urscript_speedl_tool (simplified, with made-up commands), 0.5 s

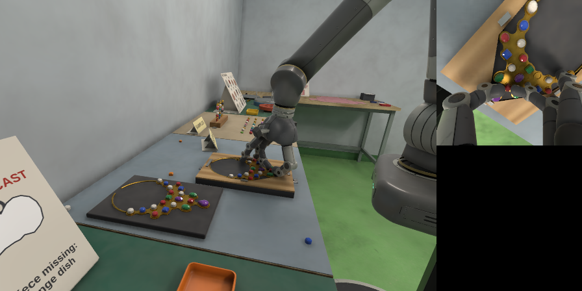R 177 306 675, -5 100 8, -54 -9 84, 9, tips 0 -20 158, 30 100 174, 0 12 160, -30 101 173. Base. Camera 1134, 2 33 94, 100 -5 0

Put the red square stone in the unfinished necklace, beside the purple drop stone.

speedl(in_tool([-0.001, 0.010, -0.015, 0.02, -0.01, 0.00]), a=5)
rq_move(226)
set_thumb([0.000, -0.016, 0.004])
set_index([0.000, 0.000, 0.000])
set_middle([0.000, 0.016, 0.004])
set_ring([0.000, 0.008, -0.002])
set_base([0.000, 0.000, 0.000])
